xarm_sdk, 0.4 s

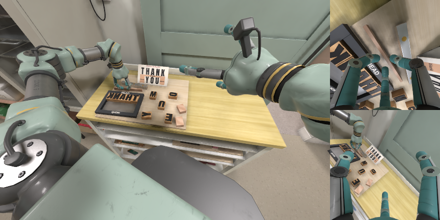R 413 81 379, 60 74 -29, 78 -63 0, 142, tips 0 -82 147, 71 41 147, -71 41 147. L 491 560 49, 6 3 -100, 91 40 7, 27, tips 0 21 146, 19 -11 147, -19 -10 146. Base. Camera 92 40 546, 55 32 -77, 50 -87 0
right.set_servo_cartesian([413.2, 81.1, 379.1, -179.9, -72.9, 50.8])
right.set_gripper_position(850)
right.move_thumb(0.0, -81.8, 146.7)
right.move_index(70.7, 40.8, 146.7)
right.move_middle(-70.7, 40.8, 146.7)
left.set_servo_cartesian([491.0, 560.2, 49.5, 176.1, 0.0, 113.6])
left.set_gripper_position(160)
left.move_thumb(0.0, 21.2, 146.4)
left.move_index(18.7, -10.8, 146.8)
left.move_middle(-18.8, -10.4, 146.2)
base.move(0.0, 0.0, 0.0)

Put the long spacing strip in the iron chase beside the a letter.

right.set_servo_cartesian([413.5, 81.2, 379.1, -180.0, -72.9, 50.9])
left.set_servo_cartesian([491.5, 560.9, 30.8, 176.1, 0.1, 113.6])
left.set_gripper_position(163)
left.move_thumb(0.0, 21.4, 146.5)
left.move_index(19.0, -11.0, 147.0)
left.move_middle(-19.2, -10.5, 146.3)
base.move(0.0, -0.2, 0.0)
